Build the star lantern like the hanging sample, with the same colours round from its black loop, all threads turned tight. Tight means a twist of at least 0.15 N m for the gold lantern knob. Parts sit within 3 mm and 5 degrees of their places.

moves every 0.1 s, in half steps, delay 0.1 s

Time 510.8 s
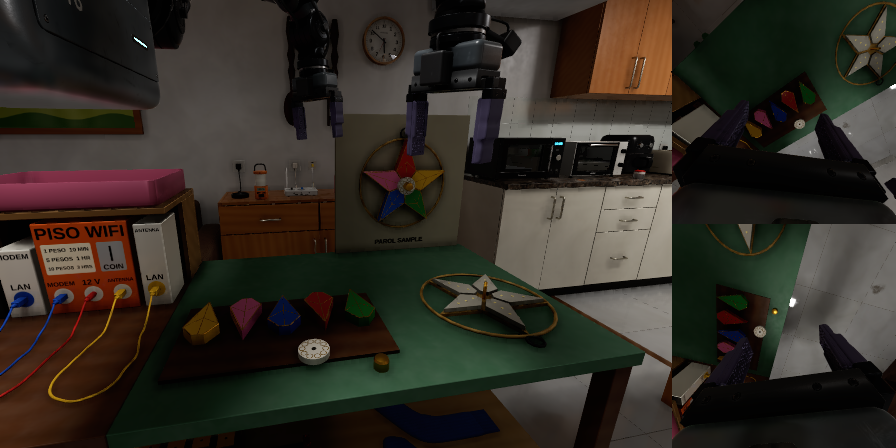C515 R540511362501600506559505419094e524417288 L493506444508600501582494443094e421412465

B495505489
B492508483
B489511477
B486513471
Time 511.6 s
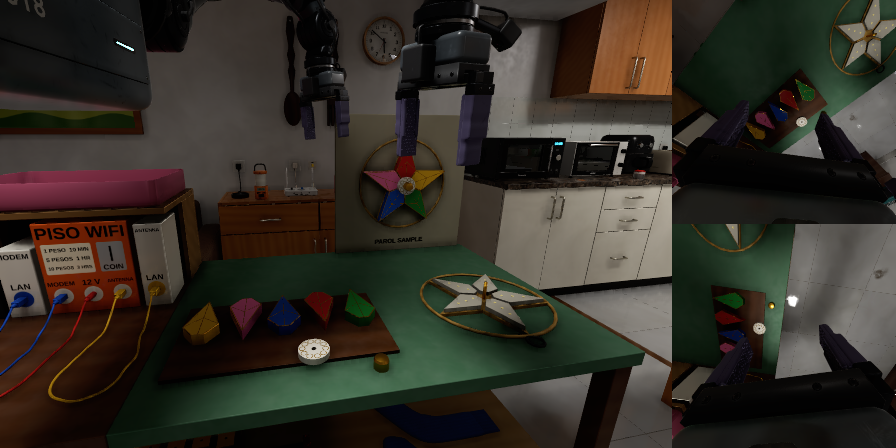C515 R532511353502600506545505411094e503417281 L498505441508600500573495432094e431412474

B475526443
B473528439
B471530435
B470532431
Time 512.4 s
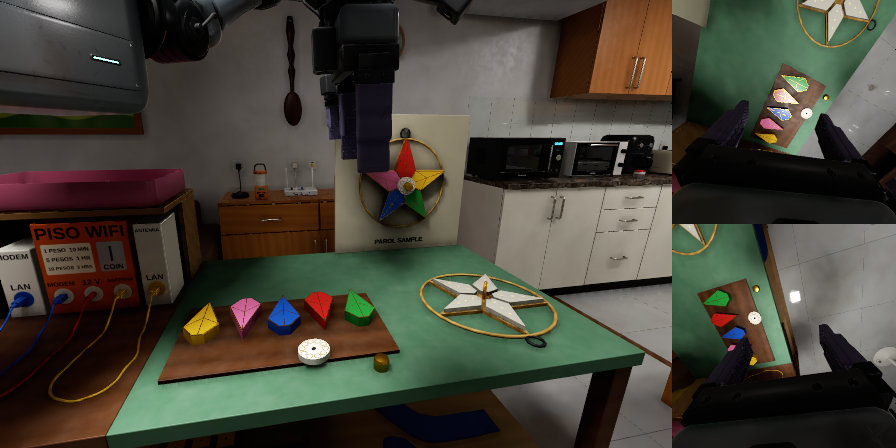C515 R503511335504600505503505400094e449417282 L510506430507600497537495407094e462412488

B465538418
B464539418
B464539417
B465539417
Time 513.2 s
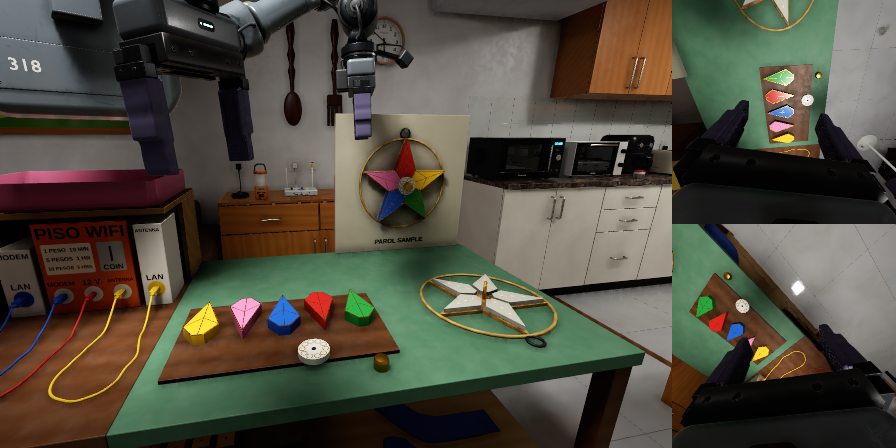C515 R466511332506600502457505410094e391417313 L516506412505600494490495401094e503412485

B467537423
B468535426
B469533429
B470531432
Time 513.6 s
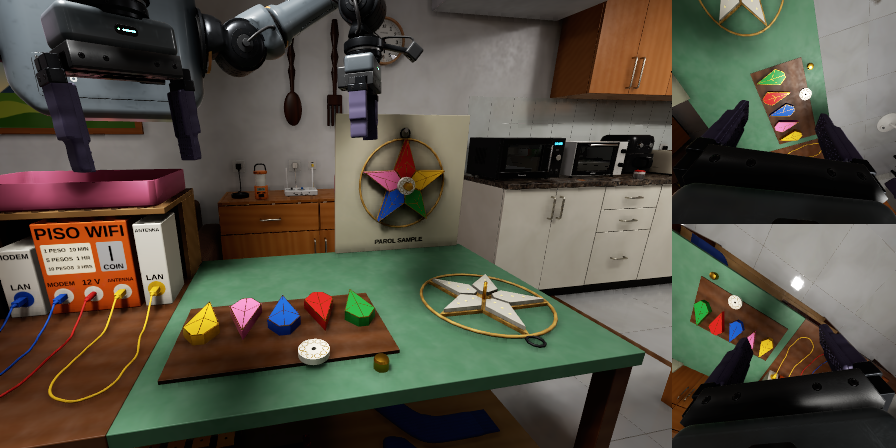C515 R447511338507600500435505424094e371417335 L516506402503600493464495407094e520412477

B472529436
B474527441
B476525446
B478523450
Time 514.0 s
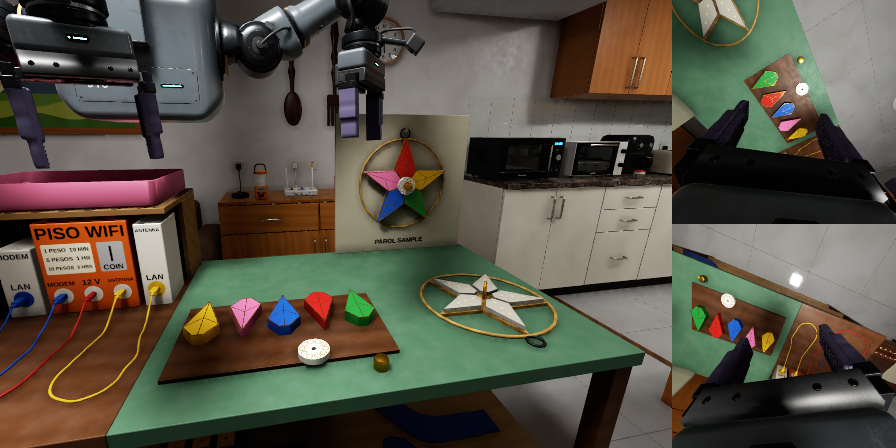C515 R434511345506600499422505438094e359417356 L514506395502600493447495415094e532412468

B480521455
B482518461
B485515467
B488512473
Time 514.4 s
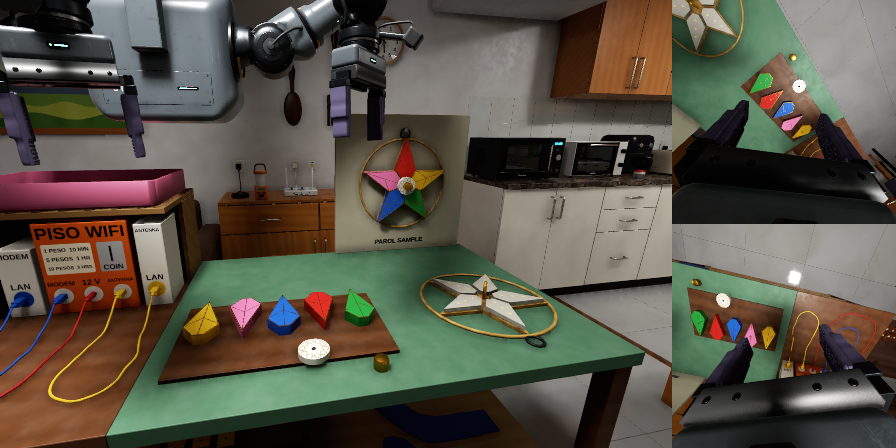C515 R427511350506600499415505447094e354417372 L512506391501600492438495422094e539412461

B491509479
B493507485
B496504491
hold
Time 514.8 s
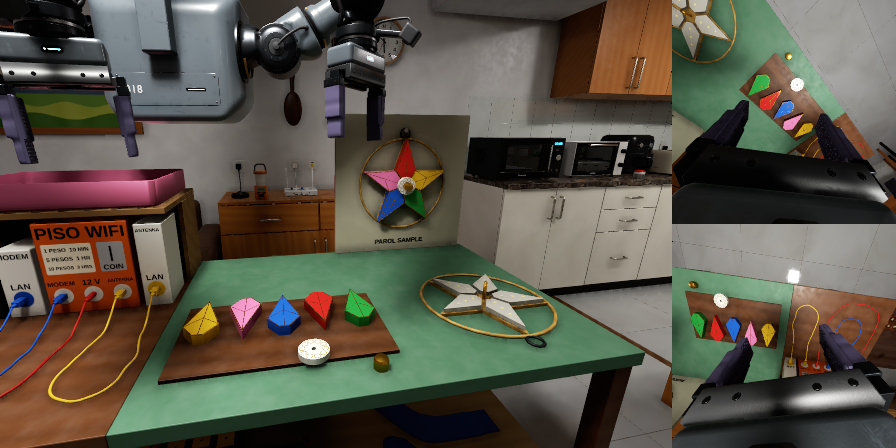C515 R424511353506600498412505452094e352417378 L511506389501600492434495426094e542412458

hold
hold
hold
hold
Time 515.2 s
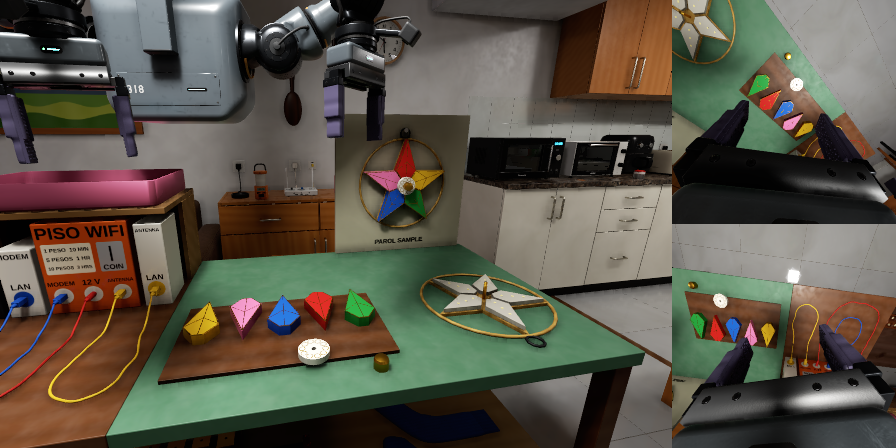C515 R424511353506600498412504452094e352417378 L511506389500600492434494426094e542412458

L499502498499502502500
L497508495497504503500
L496516493496508505500e505508504
L491524489493510508500e507512504
L487530486490514512500e511520505
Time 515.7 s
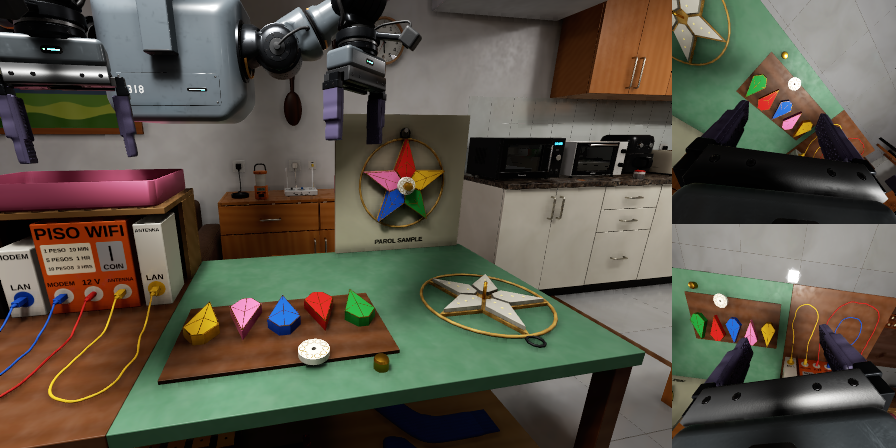C515 R424511353506600498412504452094e352417378 L510508388497599490430491429094e543415459

L484536483488518513500e515526506
L483542478485518514500e517530507
L478546475480520517500e518536509
L474548474477520516500e519542512
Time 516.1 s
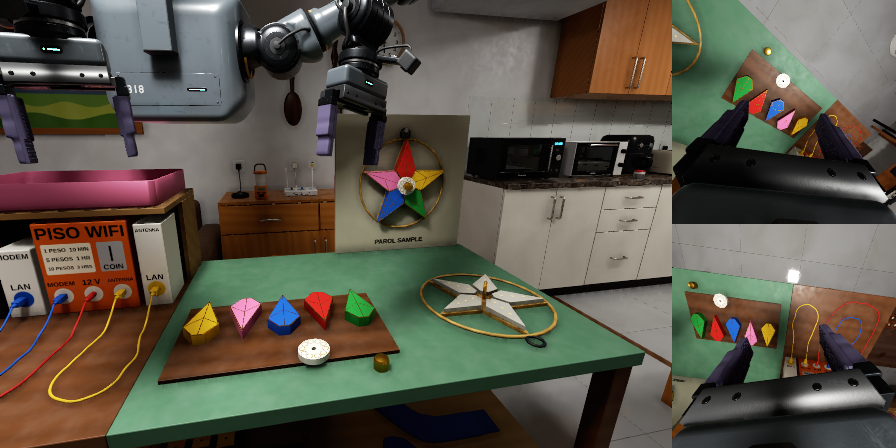C515 R424511353506600498412505452094e352417378 L506518383482596479423473442094e546421460

L472550473473520515500e519544512
L471550471471520514500e520548510
L471550471469518514500
L471552473465514513500
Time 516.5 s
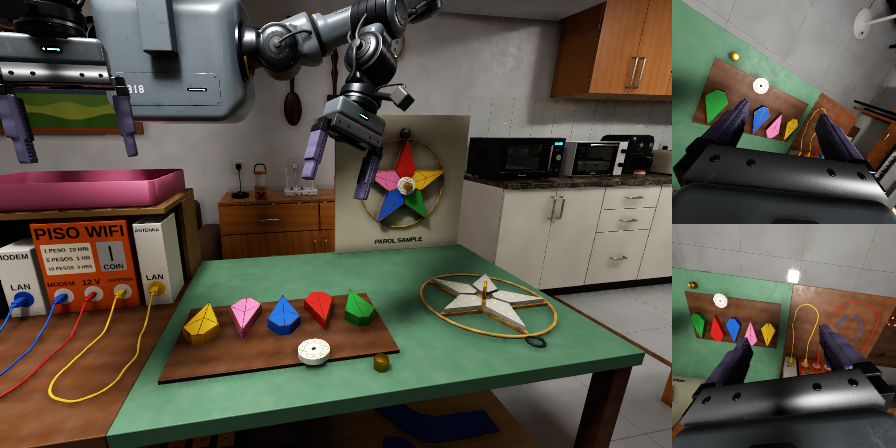C515 R424511353506600498412505452094e352417378 L500529376468587463419454462094e551432462

L472552475464510508500e515558506
L473550478463506504500e514564508
L477552481465504500500e512564503
L483552489468500497500e506566500
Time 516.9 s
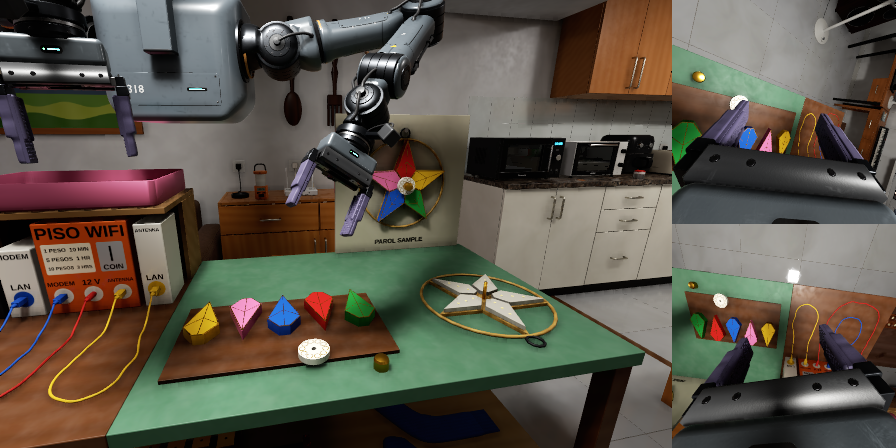C515 R424511353506600498412505452094e352417378 L495539371463575445419445479094e554446463

L487552496471496493500e504564499
L490554505474494488500e503564497
L494558515478492483500
L495558524483490480500
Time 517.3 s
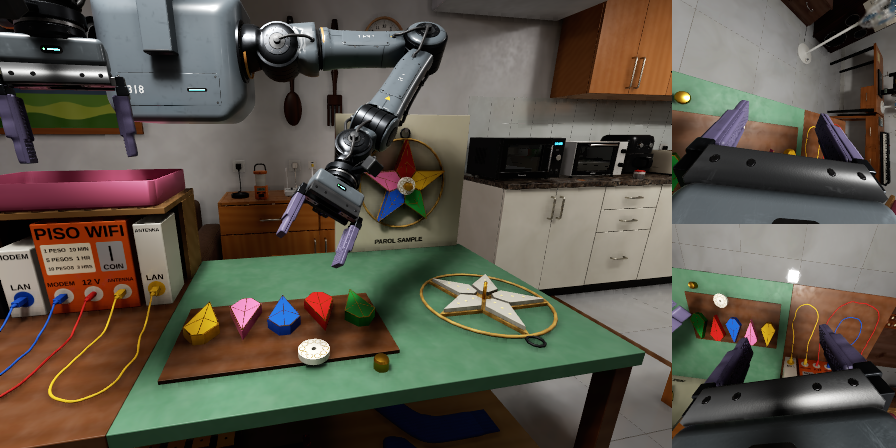C515 R424512353506600498412504452094e352418378 L492551371470564430416448489094e554460462

L499558533489490480500
L501558540494492477500e493554488
L503556547499492477500
L503558553502492473500
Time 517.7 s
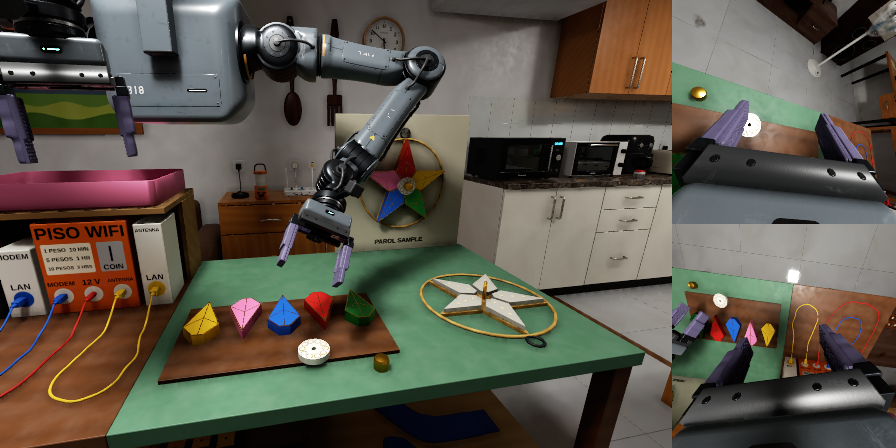C515 R424511353506600498412505452094e352417378 L492563378484563424409460486094e553472461

L502558563507494475500e489550488
L507548562509496476500e489540486
L506540558511498476500e489536486
L504538557513498479500e489536488
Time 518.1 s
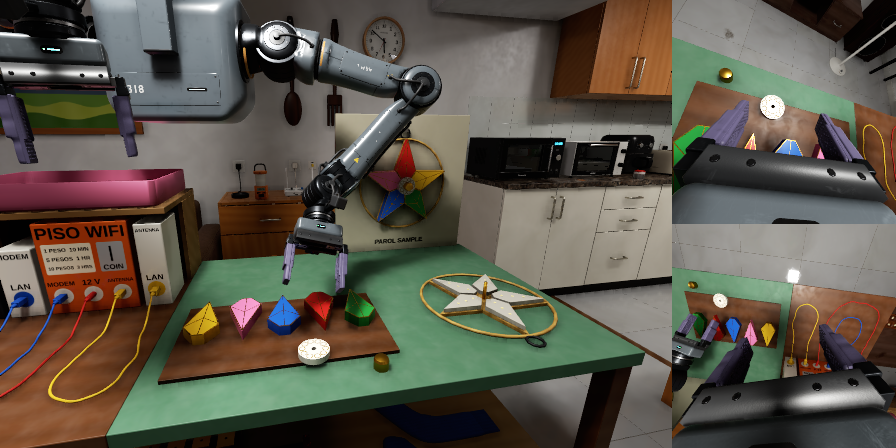C515 R424511353506600498412504452094e352417378 L492576393501570428404482481094e551482458

L506532552511500483500e491528489
L507526548511500484500e493522489
L507520542510502486500e492518491
L504516535509502490500e492514491
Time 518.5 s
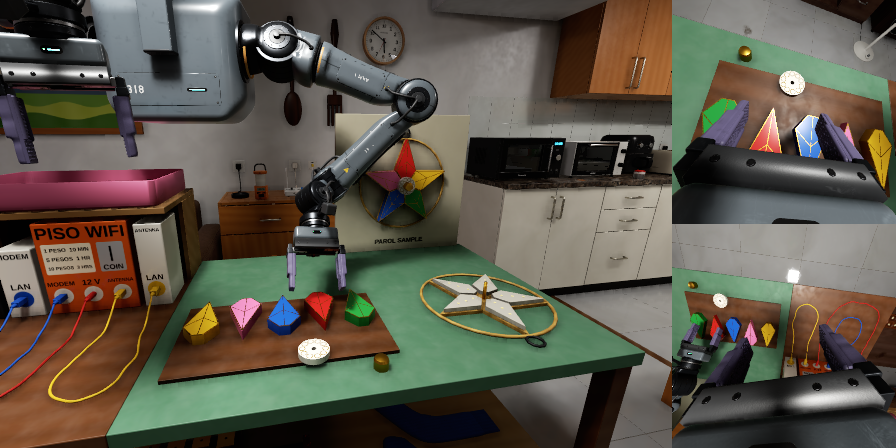C515 R424511353506600498412504452094e352417378 L493582404510575434402495480094e549487456

L503510524507500492500
L504506516504500495500
hold
L501502502501500498500
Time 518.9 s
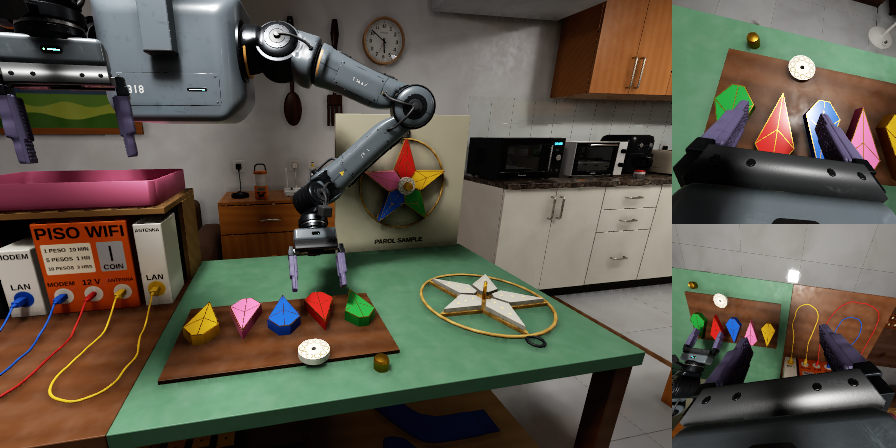C515 R424511353506600498412505452094e352417378 L494584408512577437402500481094e548488455

hold
hold
hold
L501500498500500500474
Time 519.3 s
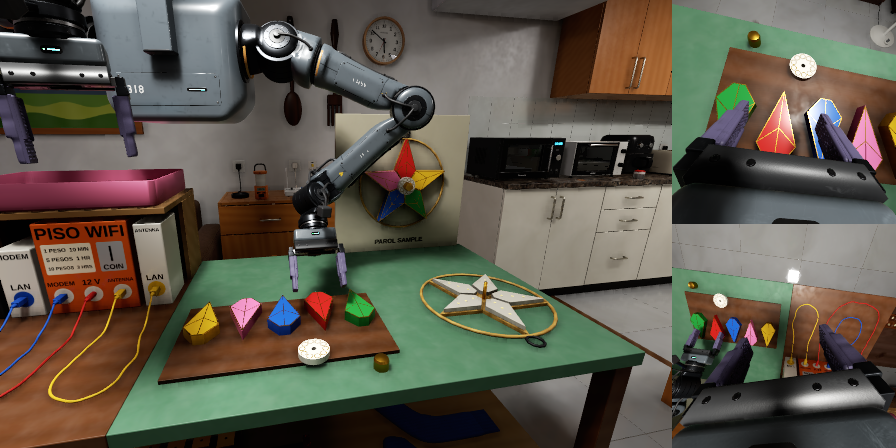C515 R424511353506600498412505452094e352417378 L494584408513577437402500481094e548489455

hold
hold
hold
hold
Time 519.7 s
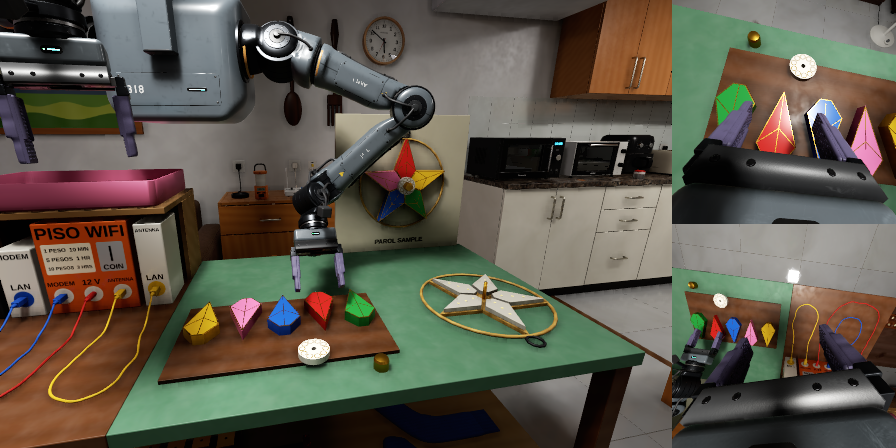C515 R424511353506600498412504452094e352417378 L494584408513577437402500481068e548489455

hold
hold
hold
L501518504
L500538506499500502500
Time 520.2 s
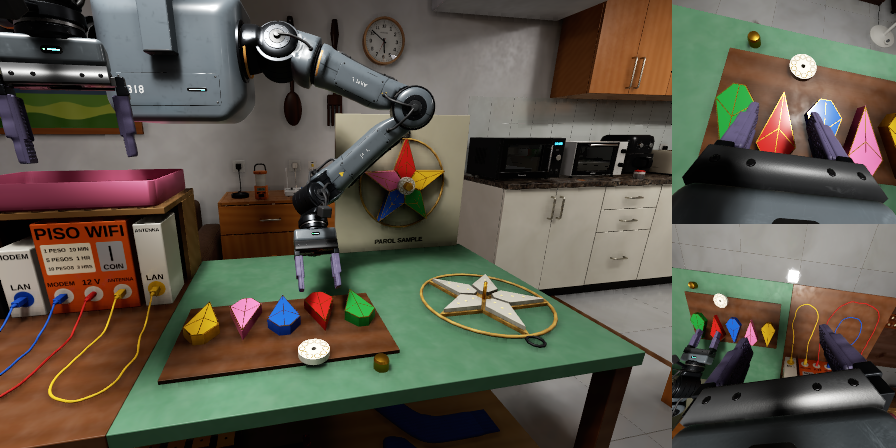C515 R424511353506600498412505452094e352417378 L494587408513577437402500481068e547490455

L499548504
L499548502500500500497
L499540502500500500497
L499528502500500500497
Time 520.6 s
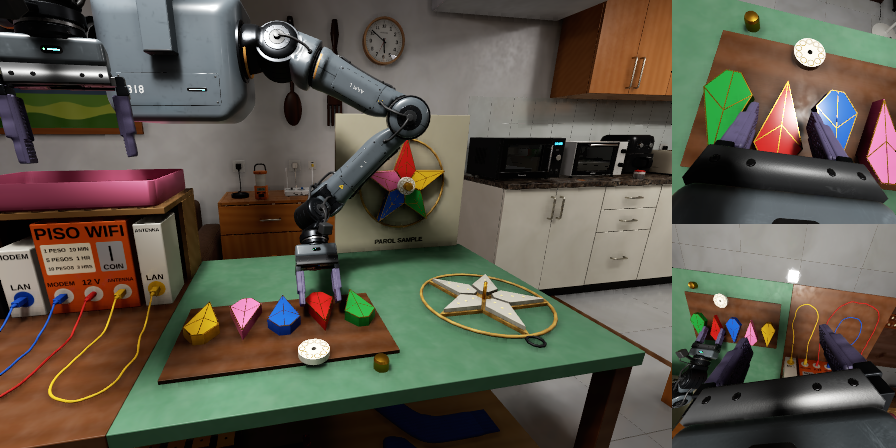C515 R424511353506600498412504452094e352417378 L494596409512576437402500481068e545495453

L500514500
hold
hold
L502498501500500500496
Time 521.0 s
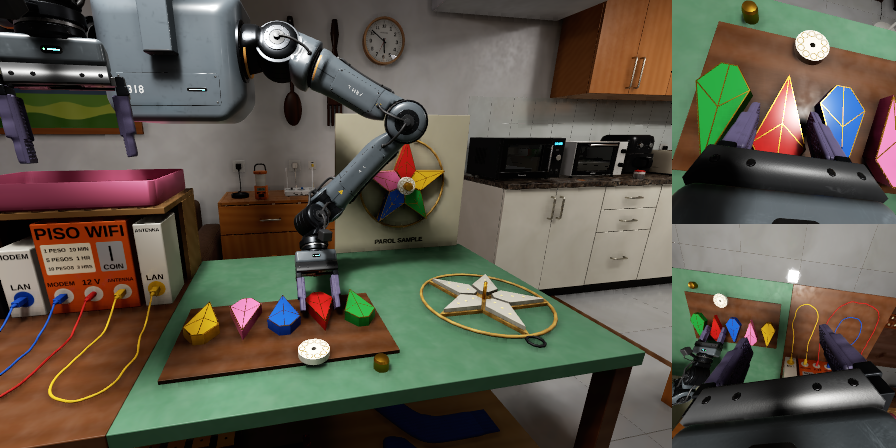C515 R424511353506600498412504452094e352417378 L494597409512576437402500481061e544497453

hold
L500500500500500500496
hold
L500500500500500500496
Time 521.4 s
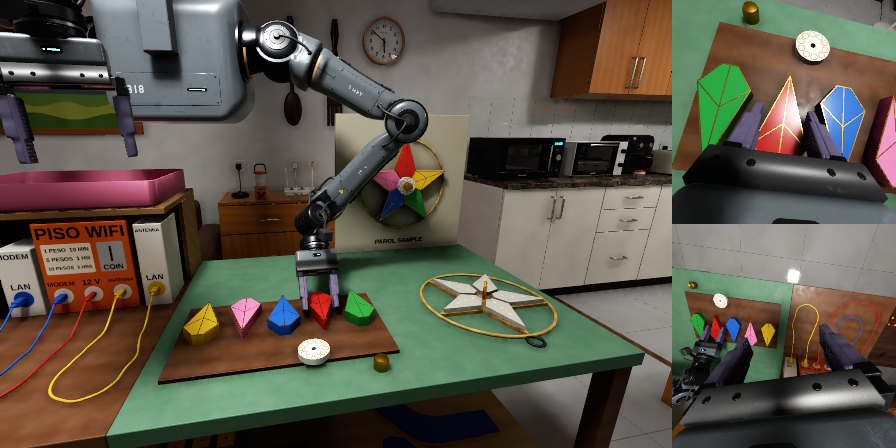C515 R424511353506600498412505452094e352417378 L494597409512576437402500481058e544496453

hold
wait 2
L500476500
L504452499
L525438499501500498500
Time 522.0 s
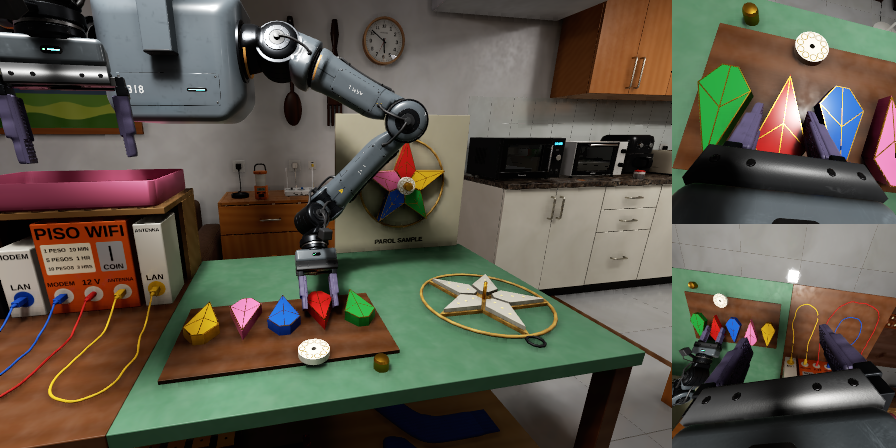C515 R424511353506600498412505452094e352417378 L494592409512576437402500481057e546493454

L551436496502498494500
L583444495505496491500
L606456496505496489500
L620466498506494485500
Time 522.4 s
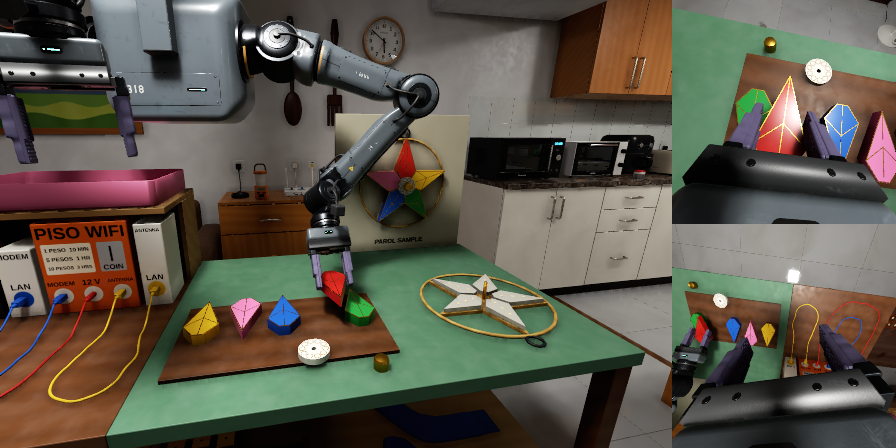C515 R424511353506600498412505452094e352417378 L508581408518577439402505479057e553473462

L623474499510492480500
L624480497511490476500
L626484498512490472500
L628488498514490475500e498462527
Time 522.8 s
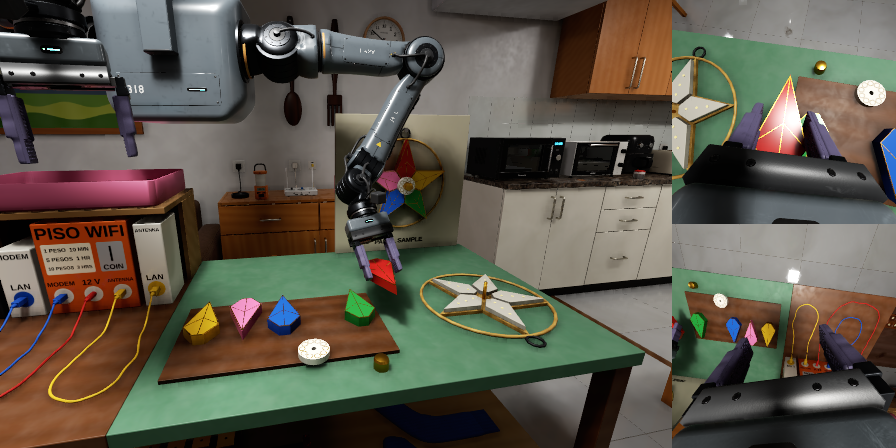C515 R424511353506600498412505452094e352417378 L535575408534577446406522474057e554458469

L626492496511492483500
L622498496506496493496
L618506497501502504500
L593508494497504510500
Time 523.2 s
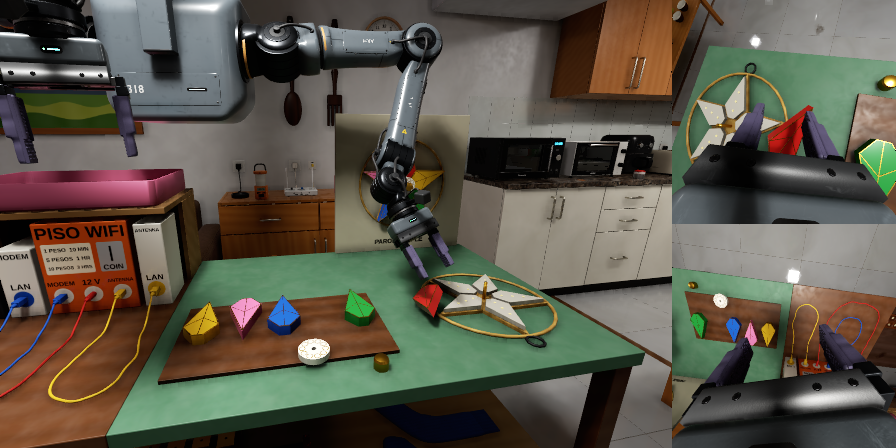C515 R424511353506600498412505452094e352417378 L563574408543577453410533472054e553452473

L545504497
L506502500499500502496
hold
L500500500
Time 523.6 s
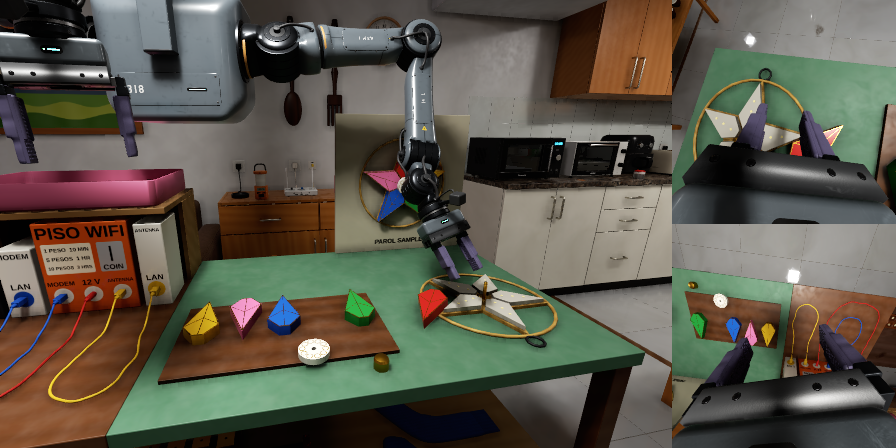C515 R424511353506600498412504452094e352417378 L572575408539578451408529473046e553451473

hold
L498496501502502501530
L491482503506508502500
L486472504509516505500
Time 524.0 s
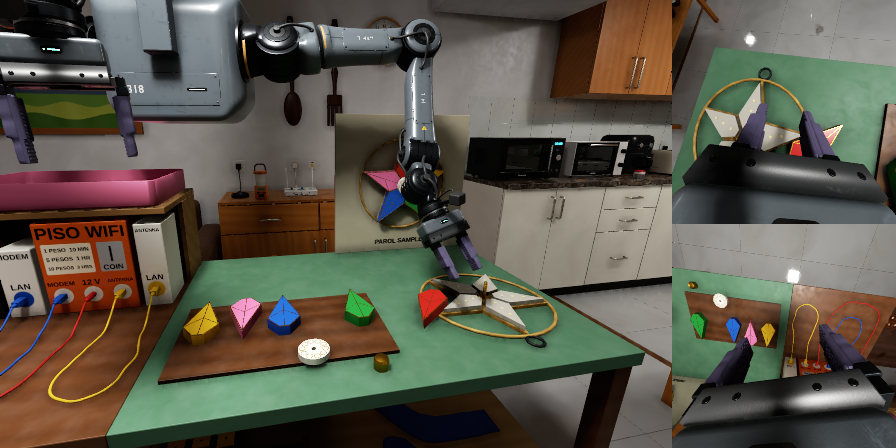C515 R424511353506600498412504452094e352417378 L571574408538579452407529476046e553449475

L479476506513526506500
L471484508516534509500
L461492511517542511500
L461498513517548511500
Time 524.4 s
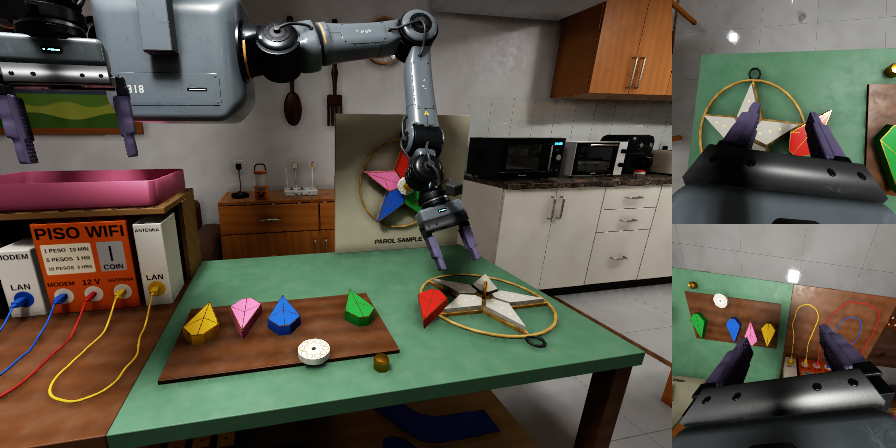C515 R424511353506600498412505452094e352417378 L566570409523585453403525498076e551442478

L461504513515550513500
L462510510511546514500
L468516509507538512500
L477522508503530509500
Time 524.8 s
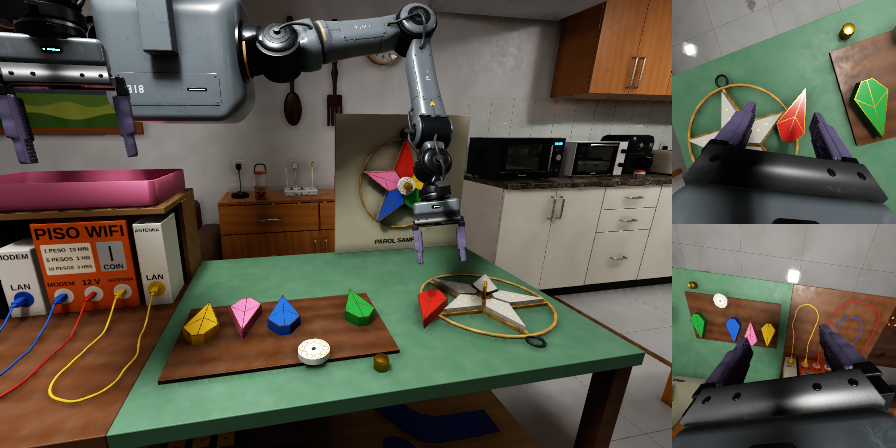C515 R424511353506600498412504452094e352417378 L557572412497591458408514537076e551442477

L486526504503518505500
L493526502
L498516501
L502506501500500500500
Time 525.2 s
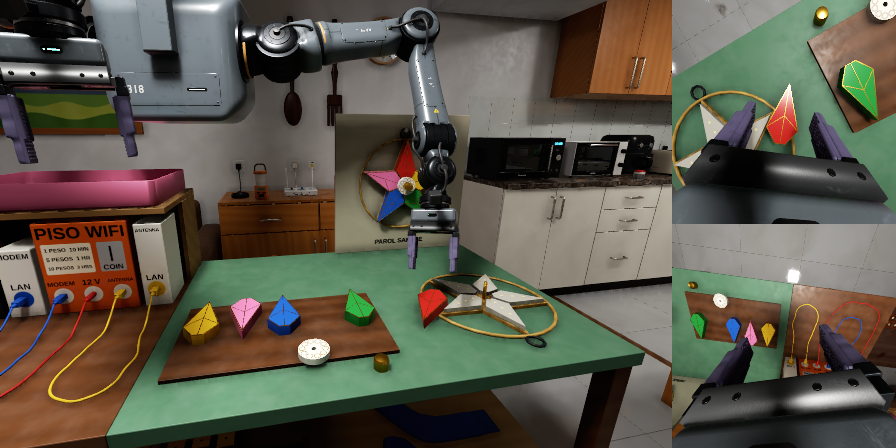C515 R424511353506600498412504452094e352417378 L555577413491591460411511545076e552445474

L502502501
hold
L498502499
hold
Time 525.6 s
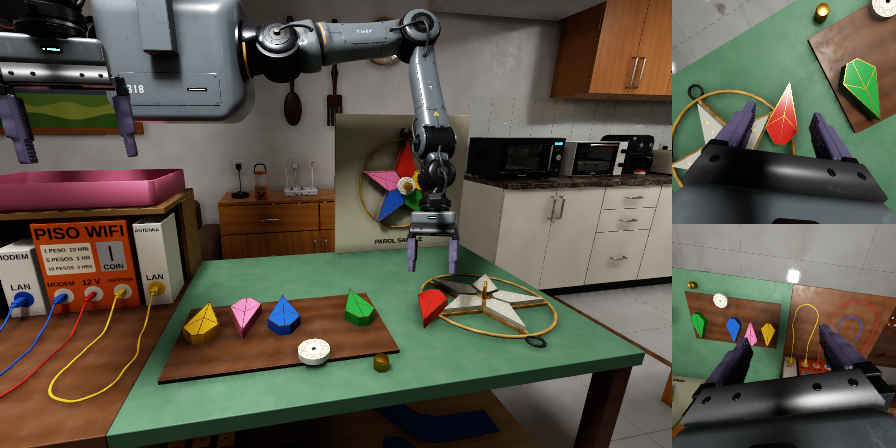C515 R424511353506600498412504452094e352417378 L555577413491591460411511545076e552445474

hold
L503512503501500496500
L505526504502500494500
L501528502501500496500
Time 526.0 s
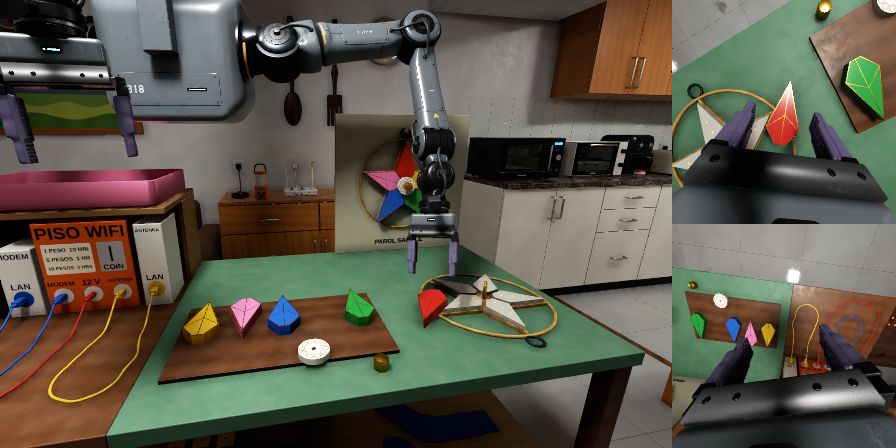C515 R424511353506600498412504452094e352417378 L555581413493592461412513545076e553447473

L501522502
L501514502
L502506501
L501502498
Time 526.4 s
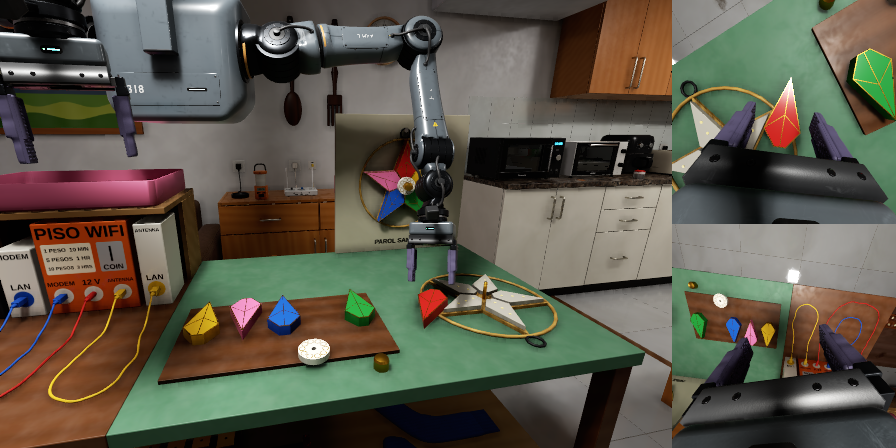C515 R424511353506600498412504452094e352417378 L556583414494592461412513545076e553450471

hold
hold
L500500500
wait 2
L502520501
L501540502
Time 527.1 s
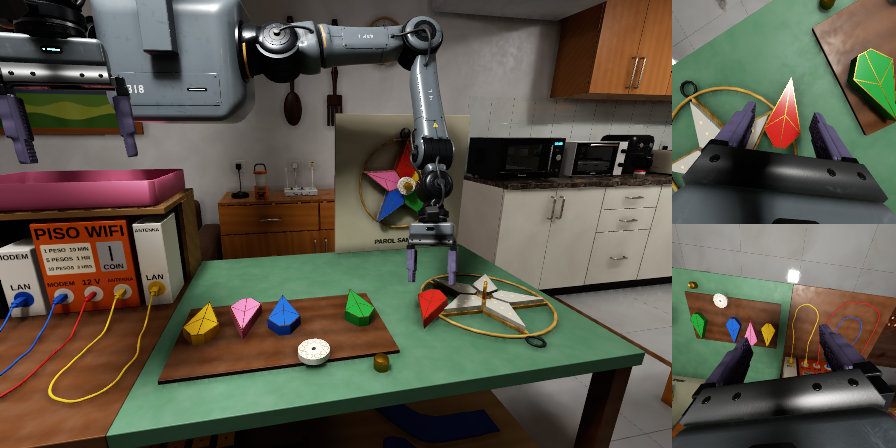C515 R424511353506600498412505452094e352417378 L556586413494592461412513545076e554451471

L499548502502500501500
L499548502502500499496
L500538500
L499528502
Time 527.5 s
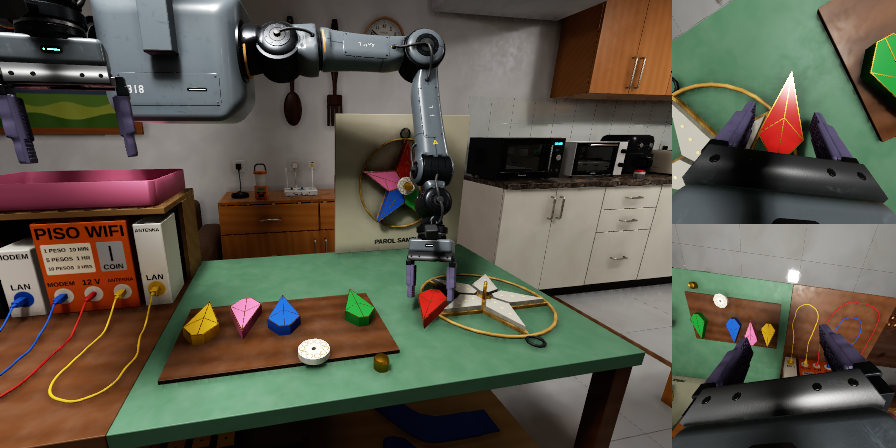C515 R424511353506600498412504452094e352417378 L555595414494592462412513545072e554459466

L502514501498500499496
hold
hold
L500498500500500500496
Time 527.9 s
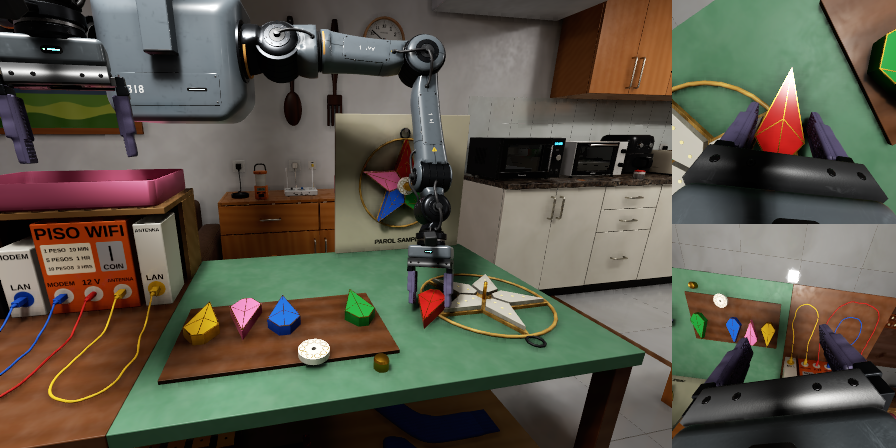C515 R424511353506600498412504452094e352417378 L556597414494592461412513545068e554461466

hold
L500500500500500500496
hold
L500500500500500500496
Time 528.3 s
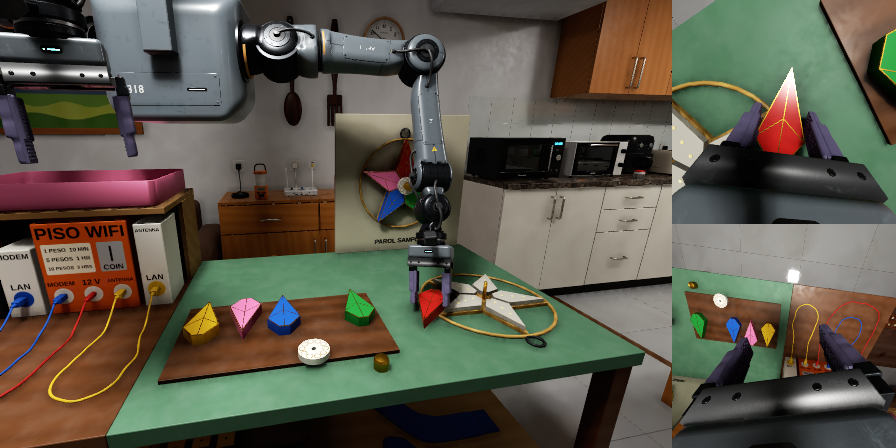C515 R424511353506600498412504452094e352417378 L556597414494592461412513545060e554461466

hold
L500500500500500500496
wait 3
L500476500
L504450499500498500500
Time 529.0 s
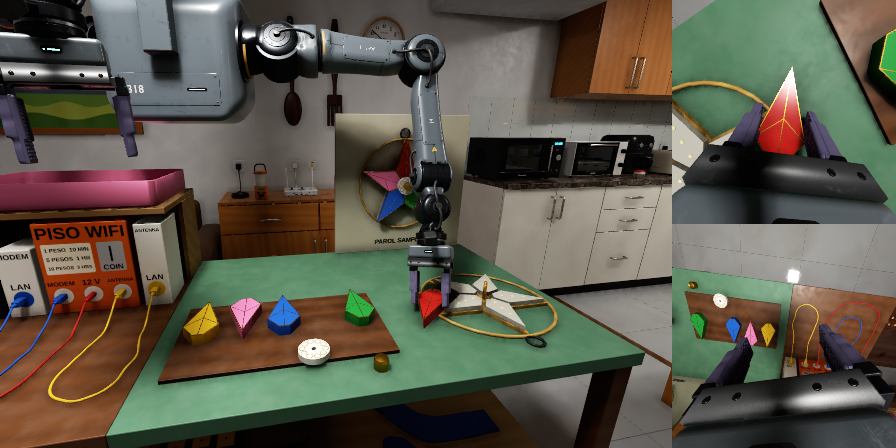C515 R424511353506600498412504452094e352417378 L556593414494592461412514545057e554459466

L531438494499488502500
L555440489498474506500
L586454486498460508500e497476518
L609470482495450509500e500500508
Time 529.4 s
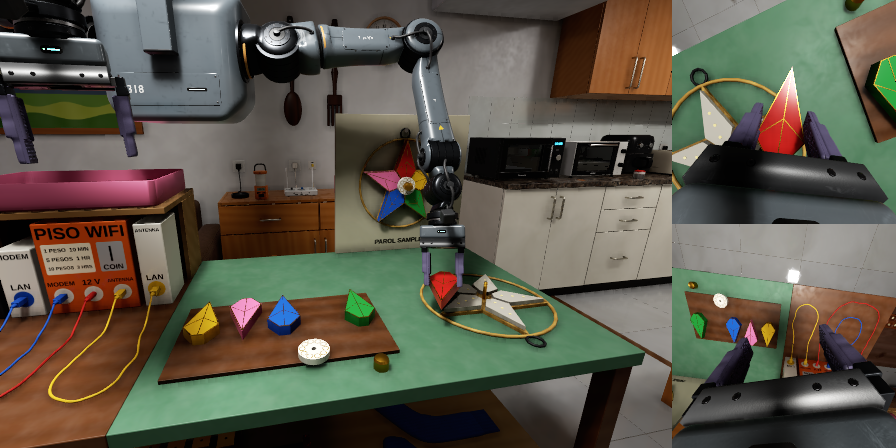C515 R424512353506600498412505452094e352417378 L571582412500591459403510523057e553451471

L618486481493446510500e502516494
L612500481493450510500e505530485
L590516485493458508500
L569522487494468505500
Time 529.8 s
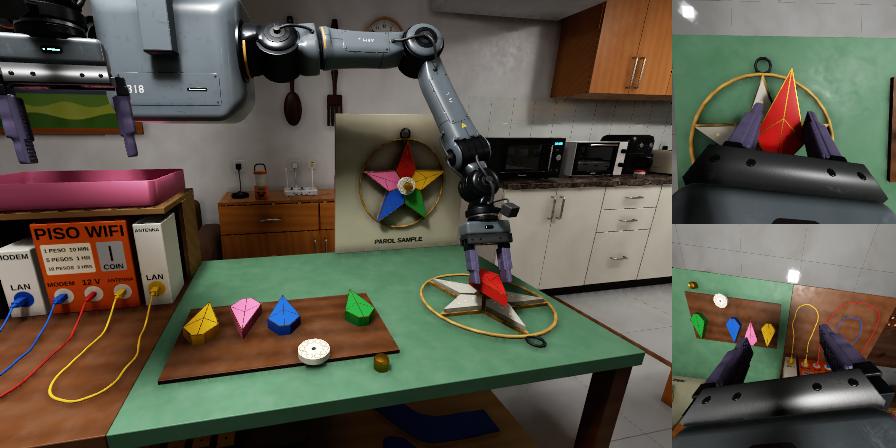C515 R424511353506600498412505452094e352417378 L591582408507589456401503490057e554457468

L540530493498482501500
L515530498498492499500
L502522501
L499510502500500500500
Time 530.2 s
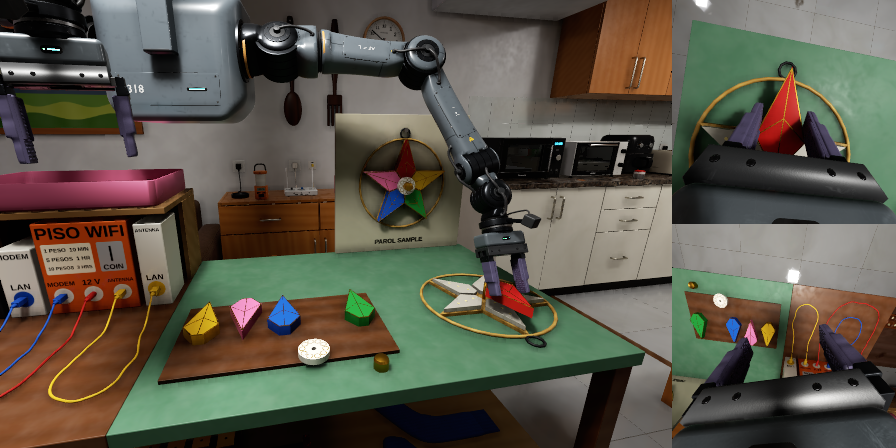C515 R424511353506600498412504452094e352417378 L596588408510589455402502482057e554463464

L502502501
hold
hold
L498502499
L498506499
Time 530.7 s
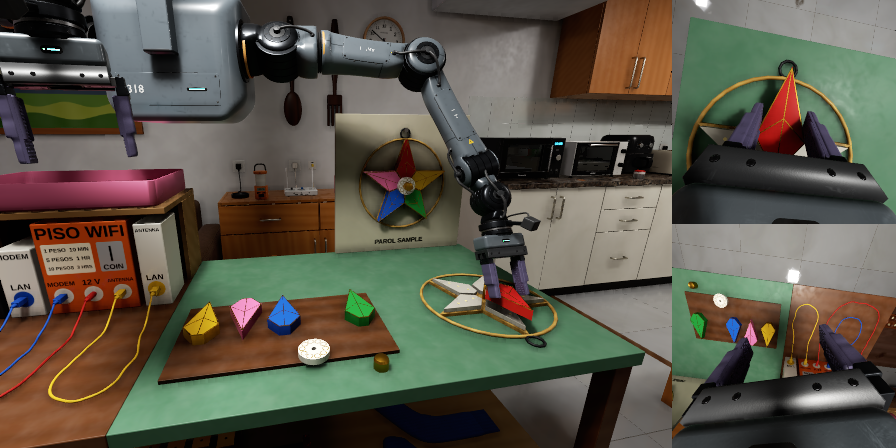C515 R424511353506600498412505452094e352417378 L597588408510589455402502482057e554463464

L500510500502500499500
L500510500
L500510500
L499510502
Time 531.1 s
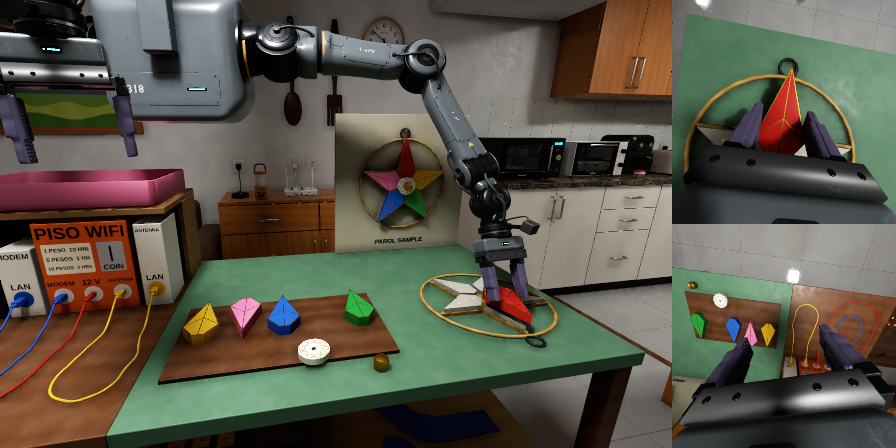C515 R424511353506600498412504452094e352417378 L596591408510589456402502482057e554465463

L499510504
L501510504
L499512502
L498512499
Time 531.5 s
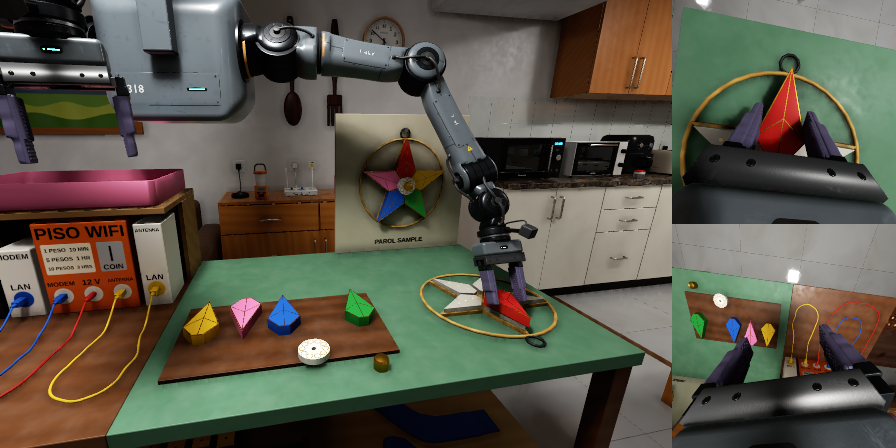C515 R424511353506600498412505452094e352417378 L596593408510589456402502482057e554467462

L500510500
L501512502
L499516502
L497510497
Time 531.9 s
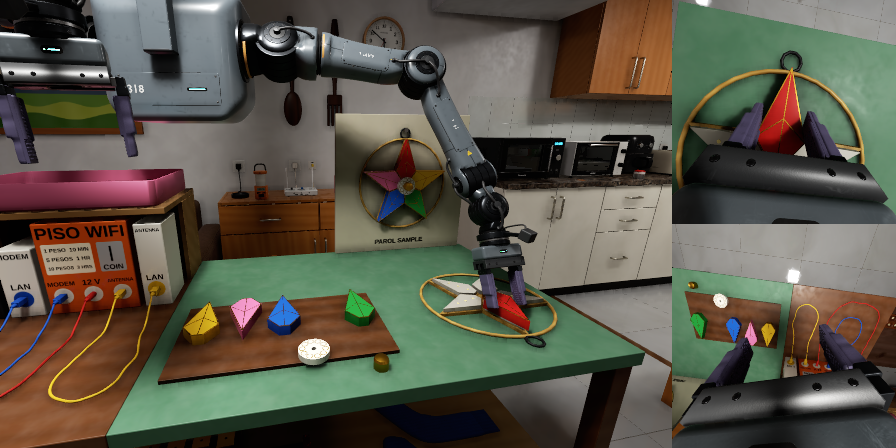C515 R424511353506600498412504452094e352417378 L596596408510589456402503482057e553469461

L501504498
hold
hold
L500500500500500500514
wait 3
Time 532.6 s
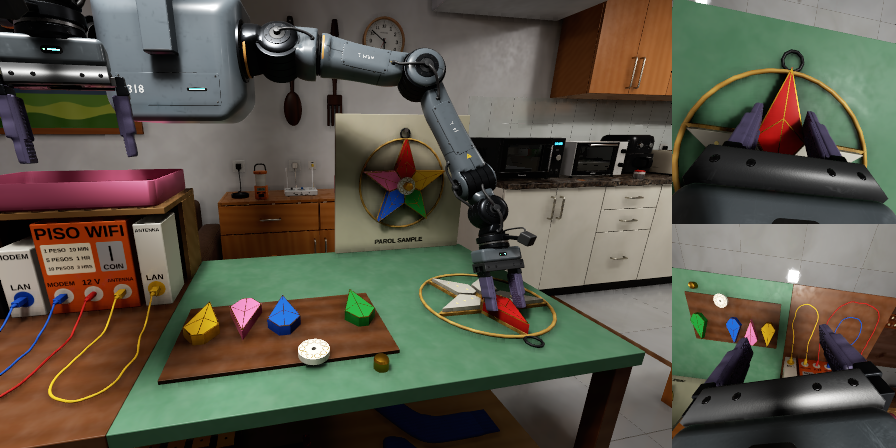C515 R424511353506600498412504452094e352417378 L596596408510589456402502482057e553470460

hold
hold
L500498500
L500478500
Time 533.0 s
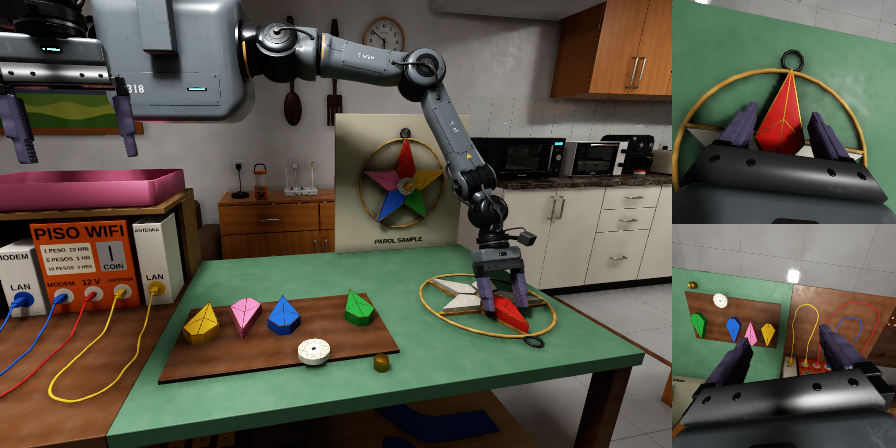C515 R424511353506600498412504452094e352417378 L596596408510589456402502482071e553469460

L498454501
L480438503502498492500
L453432503503496484500
L423438506502494478500
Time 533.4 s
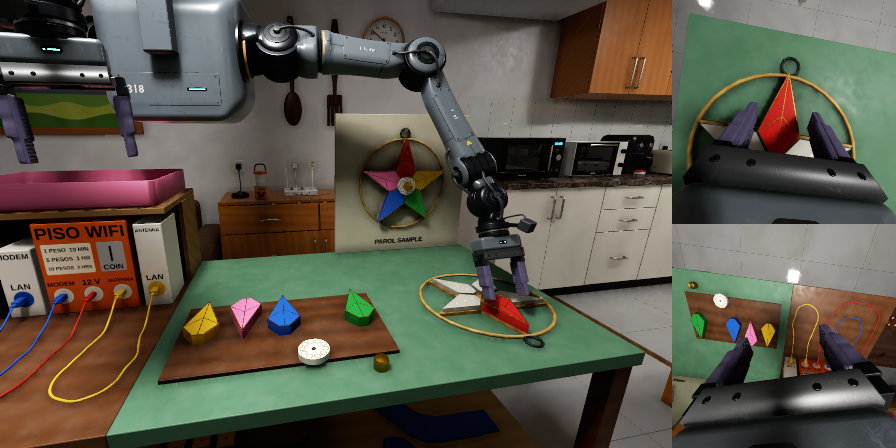C515 R424511353506600498412505452094e352417378 L591584409517589457402509480071e554457468

L403448509501492475505
L386462510500494479500
L379474508500496485500e496480522
L375484507497498495500
